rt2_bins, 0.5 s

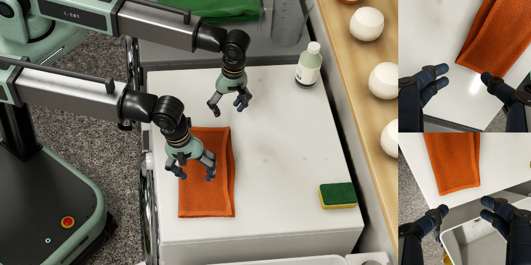R 715 104 1030, 24 16 -96, 79 54 29, 48, tips 0 -33 145, 12 32 146, -12 32 146. L 627 361 975, 2 -3 -100, -41 -91 2, 48, tips 0 33 145, 12 -32 147, -12 -32 147. Camera 1236 -638 2414, -34 49 -80, 78 62 5

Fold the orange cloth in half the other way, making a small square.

0 64 72 136 110 157 127 157 128 128 128 128 128 128 128 128 128 118 126 129 124 130 202 156 128 128 128 128 128 128 128 128 128
